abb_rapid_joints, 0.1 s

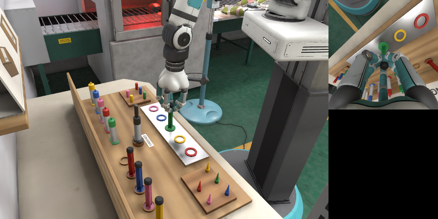R joints -24 39 119 -1 20 1, 470 177 113, 3 1 -100, 92 39 3, 6, tips 0 -10 143, 6 -3 142, 6 10 143, -6 9 143, -6 -3 142. Torso joints 790. Base. Camera 554 879 588, -7 -82 -56, -100 8 1
MoveAbsJ [-23.5,39.1,119.3,-1.1,19.7,1.5], vmax, fine, tool0;
g_MoveTo 5.7;
Set_thumb [0.0,-9.7,142.9];
Set_index [6.0,-2.7,141.7];
Set_middle [6.4,9.5,143.3];
Set_ring [-6.4,9.4,143.4];
Set_little [-6.0,-2.7,141.8];
Set_torso [789.6];
Set_base [0.0,0.0,0.0];

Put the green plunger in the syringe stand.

MoveAbsJ [-23.6,41.5,118.6,-1.1,18.5,1.6], vmax, fine, tool0;
g_MoveTo 30.2;
Set_thumb [0.0,16.4,121.9];
Set_index [-26.0,8.3,107.7];
Set_middle [-15.6,-21.4,107.3];
Set_ring [15.7,-21.6,107.5];
Set_little [26.1,8.3,107.8];
Set_torso [788.4];
Set_base [0.0,-0.2,0.0];
